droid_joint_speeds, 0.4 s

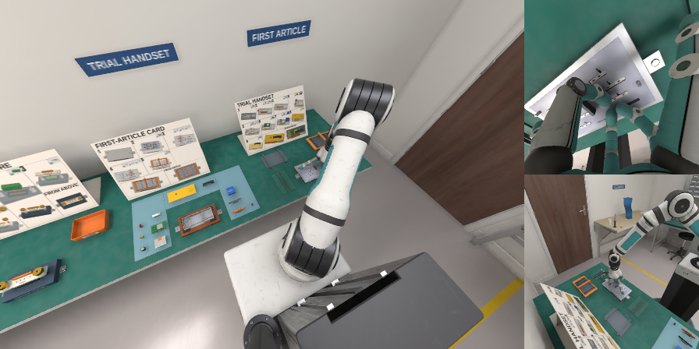R joints 48 45 99 1 39 130, 423 -398 17, -2 4 -100, -100 -2 2, 12, tips 0 -14 133, 112 -36 130, 9 11 133, -8 11 132, -112 -36 130. Torso joints 681. Base. Camera 8 154 817, 52 -24 -82, -41 -91 0

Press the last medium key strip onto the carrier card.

[0.01, 0.03, -0.04, -0.14, 0.08, 0.10, 0.93, 0.000, 0.000, 0.000, 0.000, 0.000, 0.000, 0.000, 0.000, 0.000, 0.000, 0.000, 0.000, 0.000, 0.000, 0.000, 0.000, 0.000, 0.000, 0.000]
